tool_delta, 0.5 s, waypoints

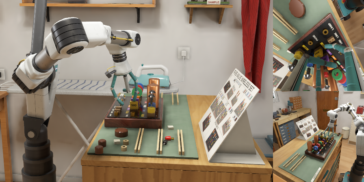R -29 416 1538, 19 96 20, -31 -13 94, 64, tips 0 54 154, 27 15 200, -27 15 198. Base. Camera 527, 0 23 97, 100 -1 0

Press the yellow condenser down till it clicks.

R505497514501504499498t500500500i500500500m503502505 B500500500
